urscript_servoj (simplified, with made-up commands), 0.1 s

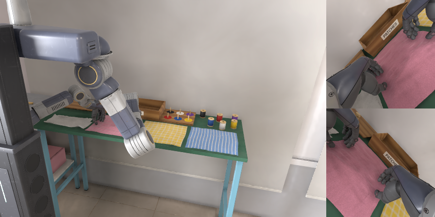R joints 84 32 -102 106 25 -59 11, 456 -196 15, 3 1 -100, 97 26 3, 26, tips 15 28 124, 21 69 125, 4 69 125, -12 70 121, -27 71 109. L joints -14 10 -21 96 -10 -69 22, 457 -7 15, 3 -1 -100, -96 26 -3, 29, tips 15 -26 124, 21 -70 125, 4 -69 126, -12 -70 122, -28 -72 109. Torso joints 597. Base. Camera -639 -610 631, 90 19 -40, 23 -97 4
right: servoj([1.4698, 0.5542, -1.7810, 1.8445, 0.4296, -1.0228, 0.1889])
right: rq_move(187)
right: set_thumb([0.015, 0.028, 0.124])
right: set_index([0.021, 0.069, 0.125])
right: set_middle([0.004, 0.069, 0.125])
right: set_ring([-0.012, 0.070, 0.121])
right: set_little([-0.027, 0.071, 0.109])
left: servoj([-0.2473, 0.1789, -0.3743, 1.6776, -0.1768, -1.2063, 0.3835])
left: rq_move(178)
left: set_thumb([0.015, -0.026, 0.124])
left: set_index([0.021, -0.070, 0.125])
left: set_middle([0.004, -0.069, 0.126])
left: set_ring([-0.012, -0.070, 0.122])
left: set_little([-0.028, -0.072, 0.109])
set_torso([0.597])
set_base([0.000, 0.000, 0.0000])

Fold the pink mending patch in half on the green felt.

right: servoj([1.4769, 0.5533, -1.7891, 1.8400, 0.4277, -1.0187, 0.1869])
right: rq_move(158)
right: set_thumb([0.015, 0.017, 0.125])
right: set_little([-0.027, 0.072, 0.109])
left: servoj([-0.2472, 0.1746, -0.3748, 1.6742, -0.1793, -1.2003, 0.3839])
left: rq_move(169)
left: set_thumb([0.015, -0.022, 0.125])
left: set_middle([0.004, -0.069, 0.125])
set_base([0.000, 0.000, -0.0001])
